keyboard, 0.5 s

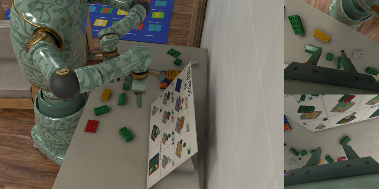R -10 891 857, 0 100 0, -4 0 -100, 68. L -142 961 1069, -1 100 0, -4 0 100, 62. Base. Camera 1790, 0 71 70, 100 0 0

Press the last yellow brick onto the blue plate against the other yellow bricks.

R> a3 r1 s7 L> a29 f37 s43 e14
